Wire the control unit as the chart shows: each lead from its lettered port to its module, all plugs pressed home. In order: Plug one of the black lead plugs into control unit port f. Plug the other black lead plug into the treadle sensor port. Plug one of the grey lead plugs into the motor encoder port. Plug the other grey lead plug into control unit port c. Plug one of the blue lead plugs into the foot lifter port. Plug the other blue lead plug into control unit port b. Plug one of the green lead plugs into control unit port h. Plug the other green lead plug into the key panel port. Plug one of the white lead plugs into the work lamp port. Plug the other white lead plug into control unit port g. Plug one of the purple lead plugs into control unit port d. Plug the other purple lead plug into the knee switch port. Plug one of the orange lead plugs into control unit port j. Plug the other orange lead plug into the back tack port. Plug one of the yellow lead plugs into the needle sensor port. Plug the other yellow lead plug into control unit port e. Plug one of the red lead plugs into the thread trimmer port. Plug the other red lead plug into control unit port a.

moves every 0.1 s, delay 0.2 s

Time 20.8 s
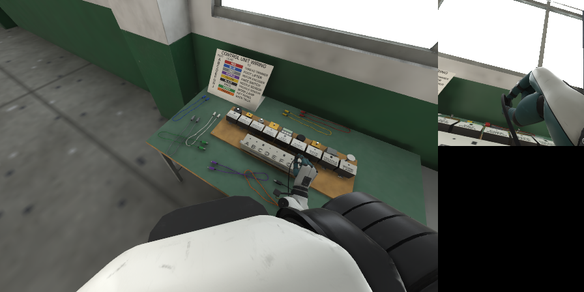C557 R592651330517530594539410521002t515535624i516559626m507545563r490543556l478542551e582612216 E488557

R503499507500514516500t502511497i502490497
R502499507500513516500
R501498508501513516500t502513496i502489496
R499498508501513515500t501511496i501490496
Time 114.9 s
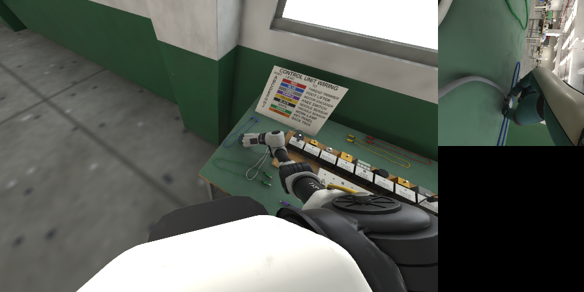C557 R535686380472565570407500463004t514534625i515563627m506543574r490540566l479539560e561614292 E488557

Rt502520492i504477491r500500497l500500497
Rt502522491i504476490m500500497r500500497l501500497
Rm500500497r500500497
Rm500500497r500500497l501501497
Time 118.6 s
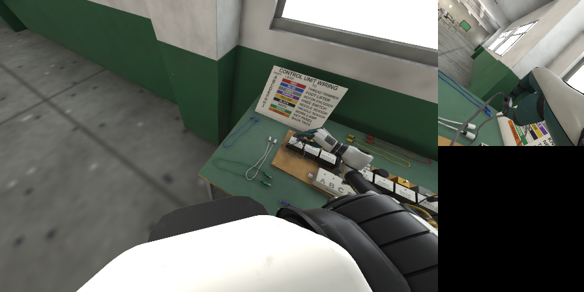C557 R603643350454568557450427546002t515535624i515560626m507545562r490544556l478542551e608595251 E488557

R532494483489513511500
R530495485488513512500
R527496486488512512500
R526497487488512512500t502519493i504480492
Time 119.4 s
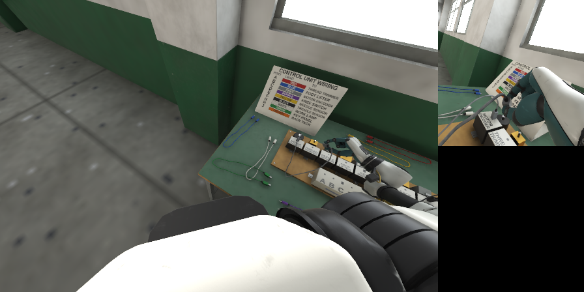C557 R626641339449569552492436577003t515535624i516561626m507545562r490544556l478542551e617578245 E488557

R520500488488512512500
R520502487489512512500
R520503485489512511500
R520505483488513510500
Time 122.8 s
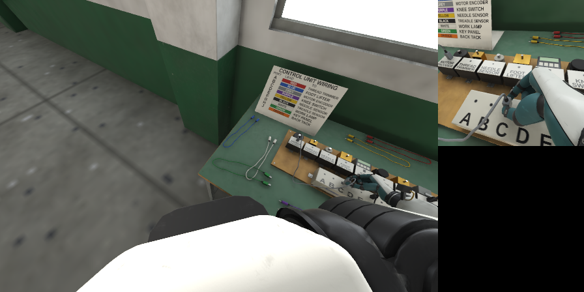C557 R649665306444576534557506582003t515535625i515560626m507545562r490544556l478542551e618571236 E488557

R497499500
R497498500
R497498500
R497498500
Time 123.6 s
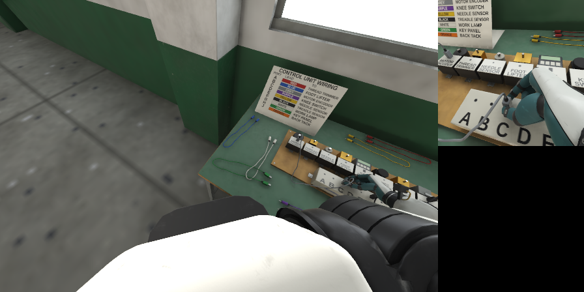C557 R649667306444576534557506582003t515535625i515560626m507545562r490544556l478542551e617574235 E488557

hold
R497498500t501512496i502488496
R497499499t501514496i502485495
R497500499t502517494i503483494
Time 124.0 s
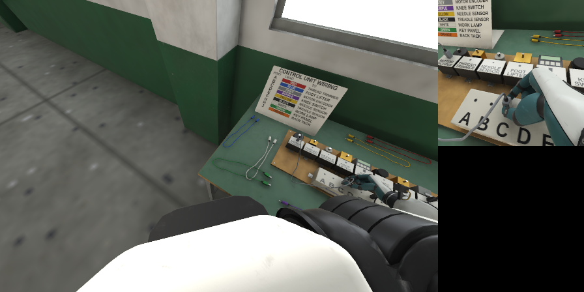C557 R649667306444576534557506582003t515534625i516560626m507545562r490544556l478542551e617575235 E488557

R497500500t501519493i503481493
Rt502521492i504479492
Rt502523491i504477490
R496499500t502524491i504476490
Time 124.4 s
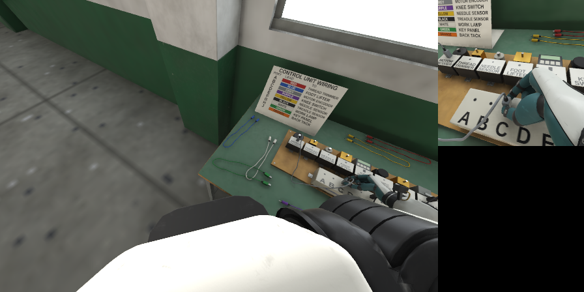C557 R650667306444576534557506582003t516535624i516560626m507545562r490544556l478542551e617577234 E488557

R496499500
hold
hold
hold
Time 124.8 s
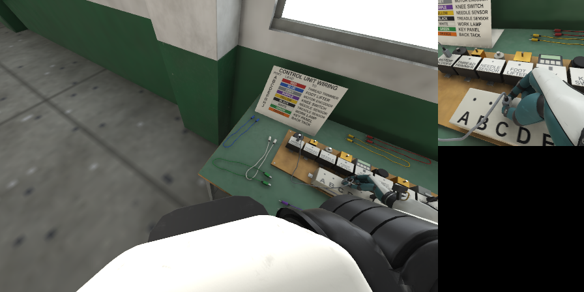C557 R649668306444576534557506582002t515535624i515560626m507545562r490544556l478542551e616577234 E488557

hold
R497499500
hold
R496500499
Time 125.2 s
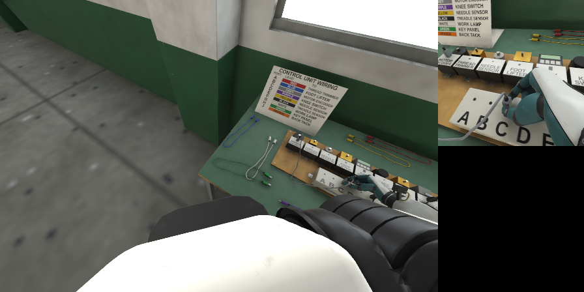C557 R649668306444576534557506582002t515535624i515560626m507545562r490544556l478542551e616577234 E488557

R496500499499500500500
hold
hold
R496500499
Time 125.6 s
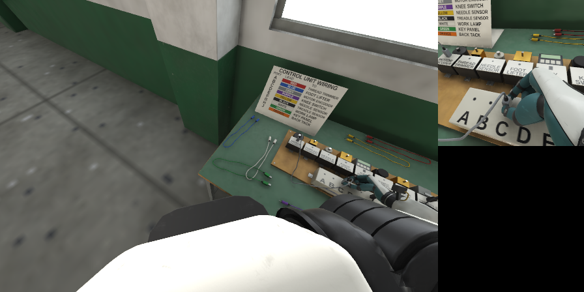C557 R650668306444576534558506582002t516535624i515560626m507545562r490544556l478542551e616578234 E488557

R496501499t501523491
hold
hold
hold
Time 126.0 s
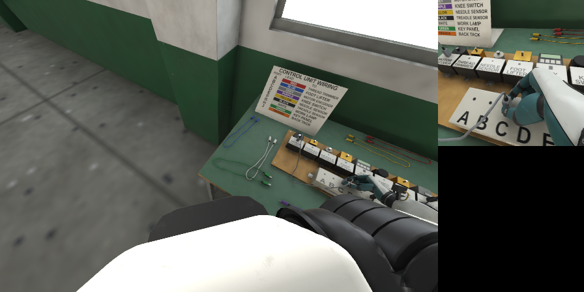C557 R650668306444575534558506581002t516535624i515560626m507545562r490544556l478542551e616579234 E488557

R496498499t500512496i502487496
R496496499t500501500i500499500
R496496499t500498500i500502500
R497496500t500496500i499504500
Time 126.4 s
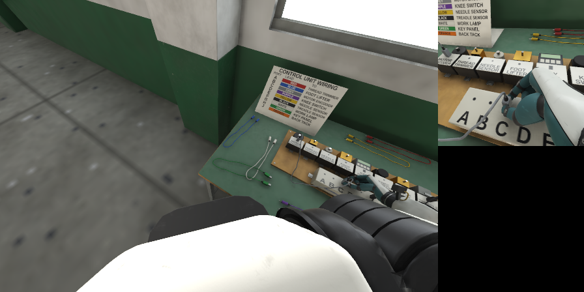C557 R649668306444576534558507581003t515535625i515561626m507545562r490544556l478542551e616577234 E488557

R496496500t500494499i499505499m500500502r500499502l500499501
R496494500501500500500t500494500m500497504r500496504l501498505
R496487501504500498500t500497500i500501499m500499507r500498504l500499503
R496483500507500496500m500500504r500497504l501498505
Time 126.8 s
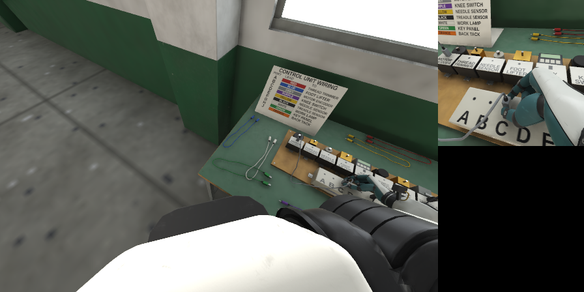C557 R649668306444576533558507582010t515530624i515565626m507545563r490543557l478542552e616576234 E488557

R495483500507500495500m500500503r500500506l500500503
R495489499505500496500m499501504
R496492500503500498500l500500502
Rm499501504r500500502
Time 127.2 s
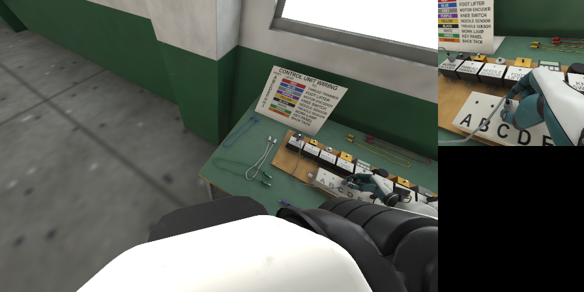C557 R649663306448575540558497582012t515528624i515566625m507543569r490540563l478540557e620566238 E488557

Rm500500502
Rm500500502l500499501
hold
Rm500500501l501500501
R497496501t499505500i500496500
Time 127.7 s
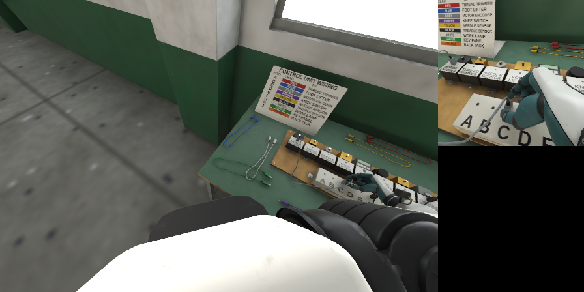C557 R649663306448575541558495582012t515528624i515566625m506544574r490540566l478539559e620566238 E488557

R498496502
R499496503t500505500i501496500
Rt500505500i500496500
Rt500505500i500496500
Rt500499500i500496500
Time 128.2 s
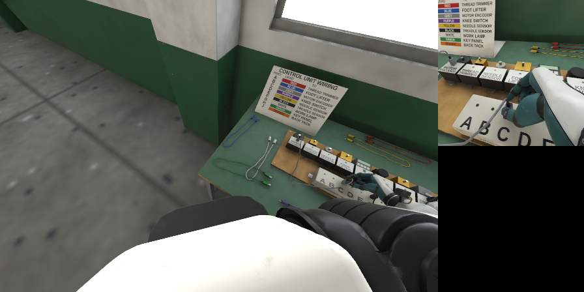C557 R649663306448575541558495582004t515533625i516561625m506544574r490540566l479539560e620567237 E488557

Ri501495500
Ri501496500
R497498500i501495500
R497500500i500495500
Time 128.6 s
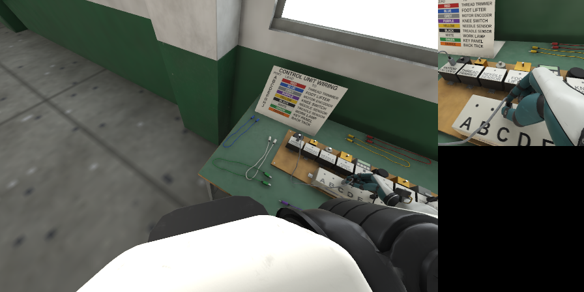C557 R649663306448575541558495582003t515532625i516556626m506544574r490540566l479539560e620567237 E488557

R497503499t500504499i500497499
R497504499t500512497i501491496m500500498r500500498l500500498
R497505498t501520493i503484492m500500497r500500497
R497505498t501523492i503480491m500500497l500500497
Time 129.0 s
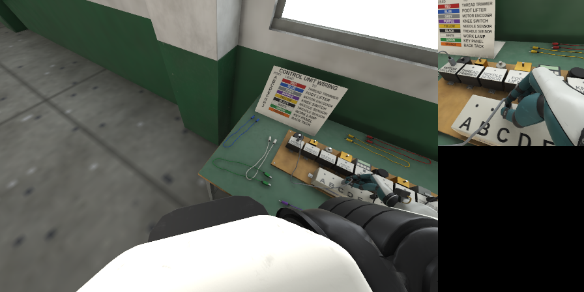C557 R650664307448575541557495582001t516533624i516555626m506544574r490540566l479539559e619571235 E488557

R497506499m500500497r500500497
R497506499i502479490m500500497r500500497l501500498
R497504501m500500497r500500497l501501498
R497505500
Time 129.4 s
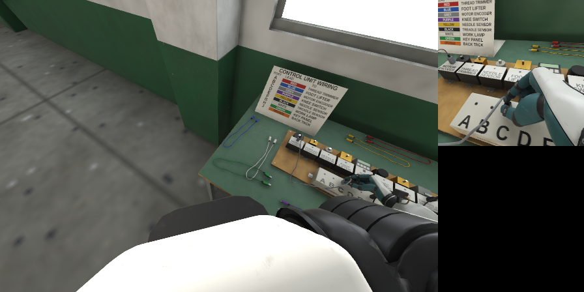C557 R650665307448574541558495582000t518535624i520554625m506544570r490540562l479540556e618575234 E488557

R498508499i503481491m500500497r500500497l500500498
hold
Rm500500497r500501497l500500498
hold
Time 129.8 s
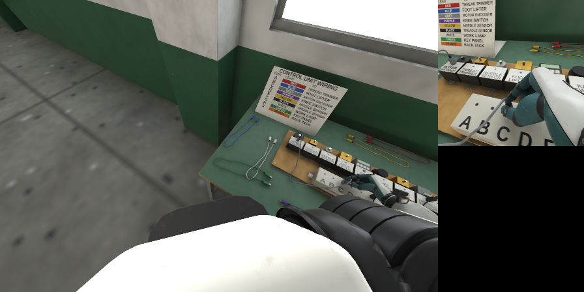C557 R651665307447574542557494582000t517535624i517552624m506544566r491540558l479540553e618577234 E488557

Rm500501497l500501498
hold
Rr499501499l500501499
hold
R497504499t500519493i503485493m500500501r500501500
R498496499t499509497i501496498m500498503r500500502l501499502
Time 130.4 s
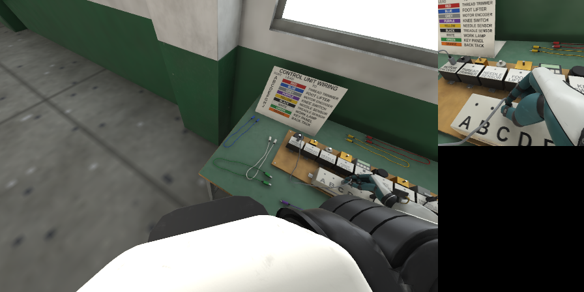C557 R651665307447574542557494582000t517535624i517552624m506545563r490542557l478541551e618577234 E488557

R497492500t498497499i499509500m500498508r500499505l501498506
R496492501t497491501i496513501m500500506r500497506l501498507
R496493500t497490501i497514501m500500506
R496493499i498508501m500500505r500499503l500500503
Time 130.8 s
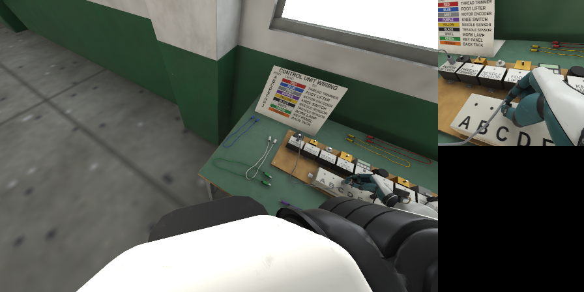C557 R649664306448575541558495582004t516533624i517559625m506543569r490540561l479539556e619569236 E488557

R498492498t500498500i499502500m500499503
R501491497m500500502l500500501
R502491497t500501500r500501501
Rr500501501
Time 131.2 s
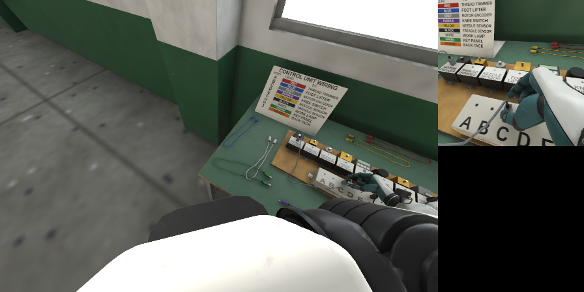C557 R650662306448575541558495582013t515527624i515567626m506543574r490539564l479539559e620567237 E488557

R498496500r500501501
R497496500r500501501
Rr500500501
hold
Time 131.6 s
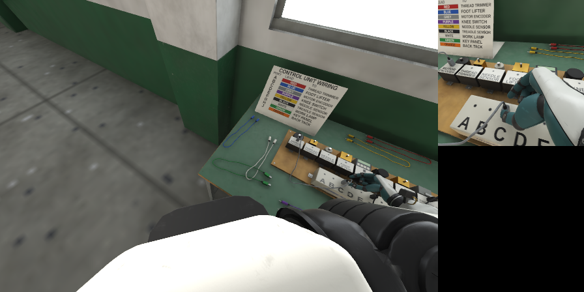C557 R651662305448575541558495582013t515527625i515567626m506543574r490540565l479539559e620566237 E488557

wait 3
R497490509503500501500t500506500i500494500
R497482519506499502500
R496474529509499502500i500494500
R495469535511499502500t502507500i501494500
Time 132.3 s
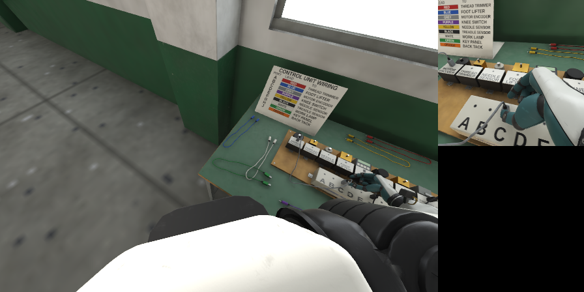C557 R651660307447573543558494582009t515530625i515564626m506543574r490540566l479539559e620566239 E488557

R492463542513498503500t503507498i500497499
R490460545514498503500t503513497i501491497m500500499r500500499l500500499
R487459544514497502500t501505499i500496499m500501500r500501500l501500500
R484461541514497501500t501508498i501492498m500500498r500501498l500500499
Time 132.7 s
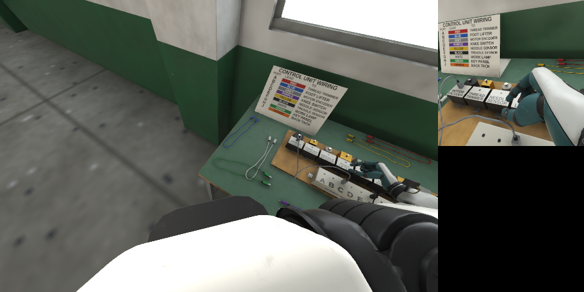C557 R650648322444564552556483581001t515535624i516558625m506543574r490540566l479539559e621563247 E488557

R479462540514495500500t502511496i502489496m500500497r500500497l500500497
R473466538514492498500t500497501i499504501m500500501r500500501l500500501
R466478530510489494500t500499500i500501500m500500501r500500501l500500501
R462493519505487490500m500500499r500500499l500500499
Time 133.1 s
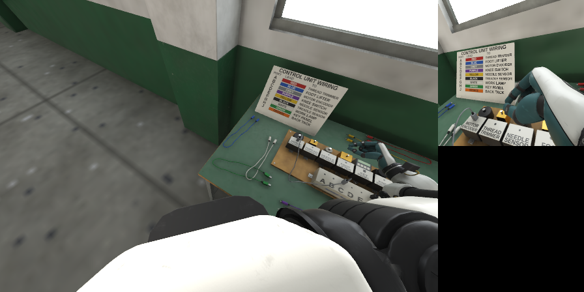C557 R644634339440553560551468580000t515541623i517552624m506543572r490540564l479539557e621559257 E488557

R461506510501487487500t500503499i500497499m500500497
R464514505500488486500t501508497i501492497m500500497r500500497
R467519502498490486500t501513496i502488496m500500497r500500497l501501498
R469521503498491485500t501508497i501492497m500500497l501501498
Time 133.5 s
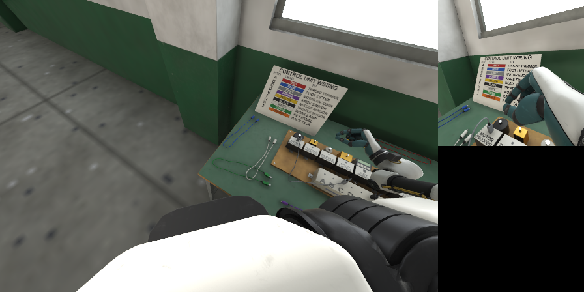C557 R630634347437558553531457585000t515540623i517553624m506544571r490540563l479539557e620567252 E488557

R468518507499490484500t500499501i500501501m500500497r500500497l501501498
R469514512500490484500t500496502i499504502m500500505r500500505l500499504
R469506518502490484500i500505501
R469499523504490484500i500503501
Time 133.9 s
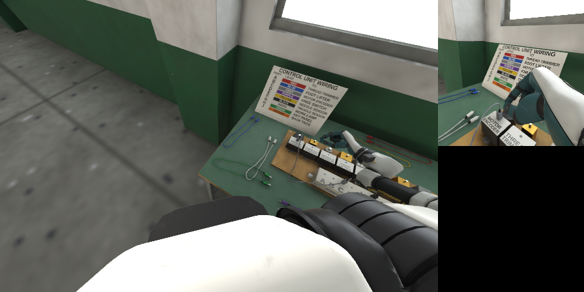C557 R618643350444571543510454588000t515540623i517553624m507544568r491540560l479540555e616579248 E488557

R469489527506489485500i500501500
R469481531507488485500
R469474532508488486500
R468469532508487486500
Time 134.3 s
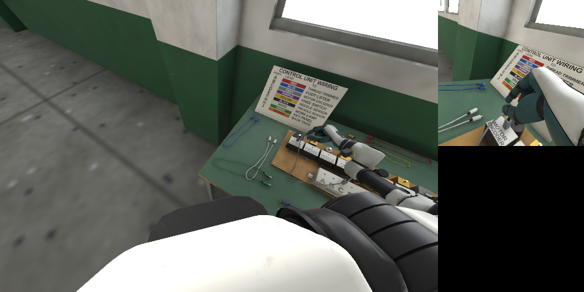C557 R605642361455580541483448584000t515537625i516556626m507544574r491540566l479539559e613587252 E488557

R467467530508487487500
R466467529508487487500
R464469526507487487500
R462471525507488487500
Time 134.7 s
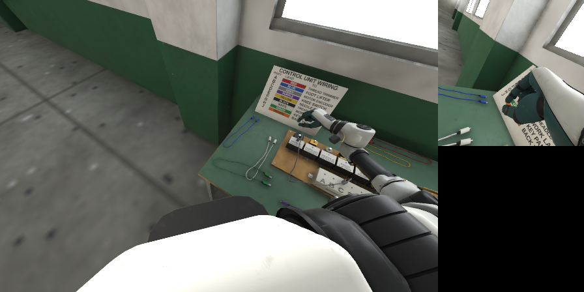C557 R595631372462583542462445574000t515537625i516556626m507544574r491540566l479539559e610590262 E488557

R462475524507490487500
R463478524506491487500
R464478525506493486500
R466479524506494487500
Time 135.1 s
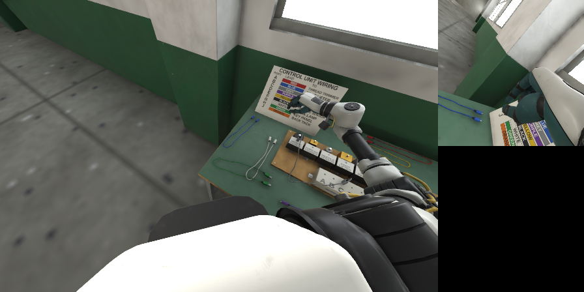C557 R579620384472585545439448560000t515537625i516556626m507544574r491540566l479539559e604593273 E488557

R471481521505496488500
R476482518504497490500
R482484514504499492500
R487488510503499495500
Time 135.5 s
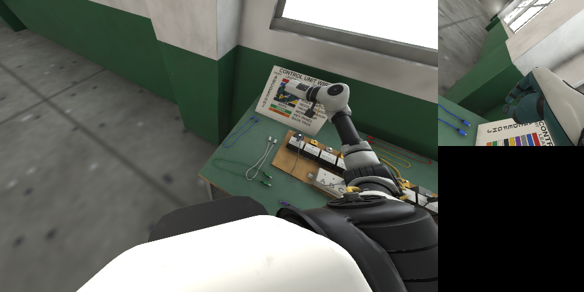C558 R569613393483585549428455553000t515537625i516556626m507544574r491540566l479539559e597596283 E488557

R493492505502500497500
hold
R499498499
hold
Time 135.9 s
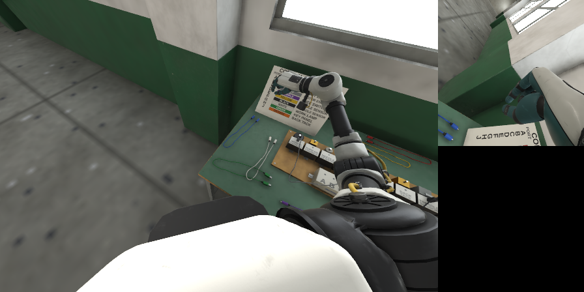C558 R565610397488585552425458551000t515537625i516556626m507544574r491540566l479539559e594596286 E488557

hold
R498500499
R498505499e500506501
R499512499e501513501
R499520498e501521500
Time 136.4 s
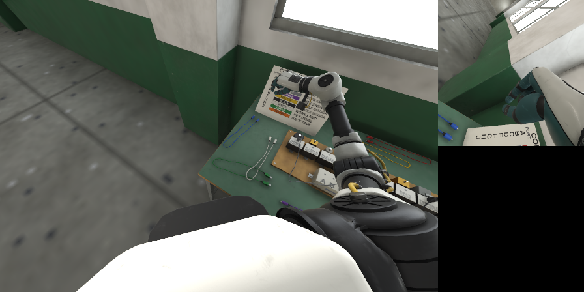C558 R565610397488585552425458551000t515537625i516556626m507544574r491540566l479539559e594596286 E488557

R500524499e501524500
R499526499e501525500
R499523499e501523501
R498520499e502521501
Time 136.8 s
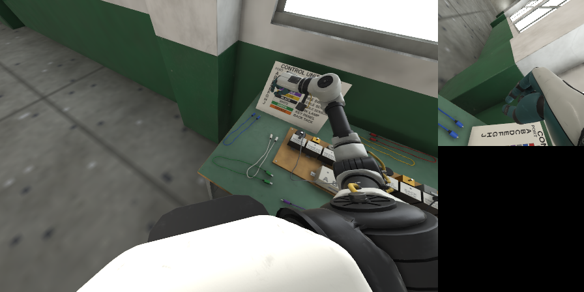C558 R565612396488585552425458551000t515537625i516556626m507544574r491540566l479539559e594596285 E488557

R499518499e502520501
R499518499e502520501
R500518499e503520501
R499520499e503521501
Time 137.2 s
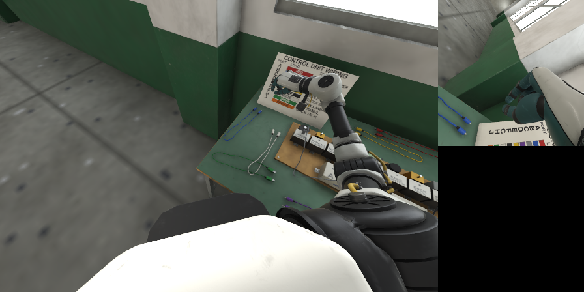C559 R565612394488585552425458551000t515537625i516556626m507544574r491540566l479539559e595597284 E488557

R499521498e503522501
R499519498e503521501
R499518499e503520501
R499517499500500500500e503519502
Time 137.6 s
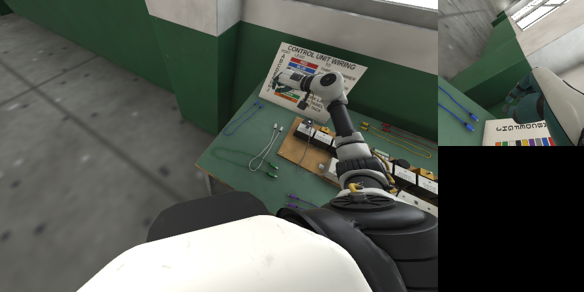C560 R566611392488585552425458551000t515537625i516556626m507544574r491540566l479539559e597595281 E488557

R499512499e505517502
Re505511501
hold
hold
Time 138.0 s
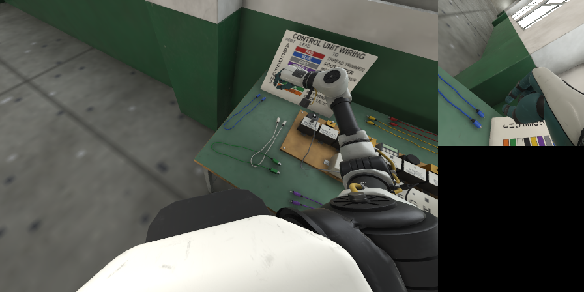C561 R566609389488585552425458551000t515537625i516556626m507544574r491540566l479539559e599594279 E488557

hold
hold
hold
R499506506501502498500
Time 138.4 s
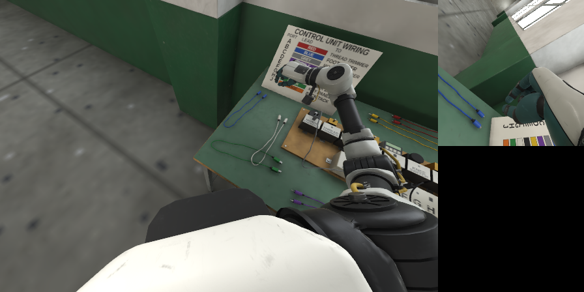C562 R566607389488585552425458551000t515537625i516556626m507544574r491540566l479539559e600593279 E488557

R498512513501504496500
R496520520501507493500
R493525524502508491500
R488530525502507489500
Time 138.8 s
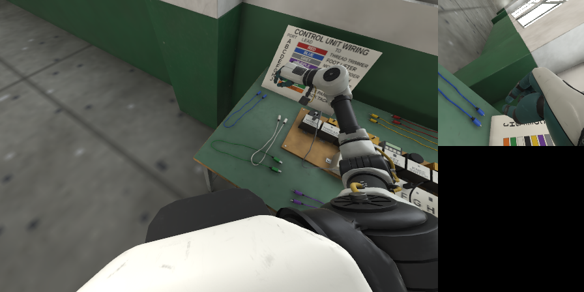C562 R566611393492585553426460553000t515537625i516556626m507544574r491540566l479539559e595596282 E488557

R483533525501505488500
R481529523500504486500
R483523522500503485500
R487515520500504484500
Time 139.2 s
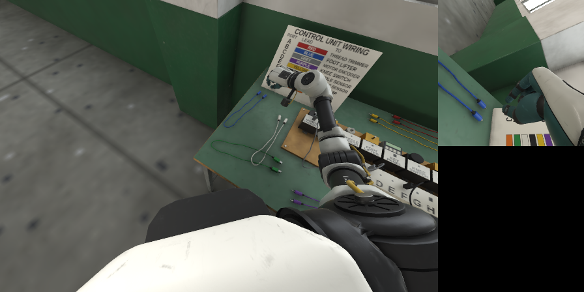C562 R562624403510584554425471560000t515537625i516556626m507544574r491540566l479539559e582601289 E488557

R491511520500505484500
R494508520500505485500
R496509519501505485500
R497514516501505487500
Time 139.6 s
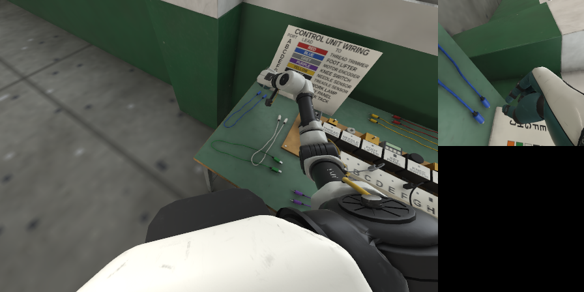C562 R559631412531580552424487564000t515537625i516556626m507544574r491540566l479539559e572601297 E488557

R497519512501504489500
R498520506
R498517501501501497500
R499509498
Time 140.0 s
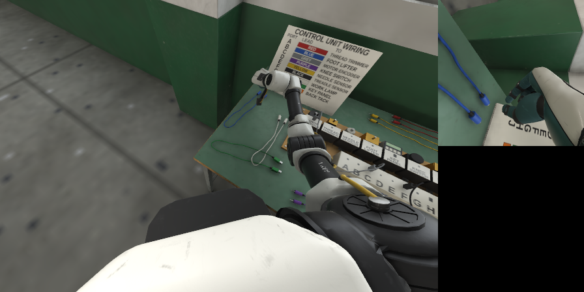C562 R559638419547572550427500568000t515537625i516556626m507544574r491540566l479539559e565600301 E488557

R499503498
hold
hold
hold
